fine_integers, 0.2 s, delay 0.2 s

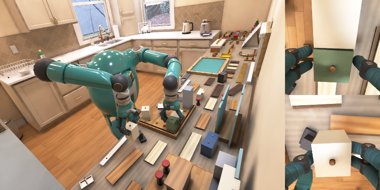R 491 -213 163, 1 0 -100, 25 -97 0, 43, tips 0 -30 145, 12 29 146, -12 29 146. L 548 15 86, 0 0 -100, 97 26 0, 59, tips 0 38 145, 12 -37 147, -12 -37 147. Base. Camera 966 -454 639, -70 50 -51, 64 76 -13
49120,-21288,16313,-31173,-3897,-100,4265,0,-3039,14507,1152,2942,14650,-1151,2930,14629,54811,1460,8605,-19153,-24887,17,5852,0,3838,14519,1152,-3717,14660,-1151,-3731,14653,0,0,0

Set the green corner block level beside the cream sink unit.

49121,-21283,16332,-31174,-3898,-100,2742,0,-1532,14108,1152,1567,14349,-1152,1568,14333,54602,1321,10623,-19259,-24798,21,6607,0,4293,14519,1152,-4174,14660,-1152,-4188,14653,-23,-7,2
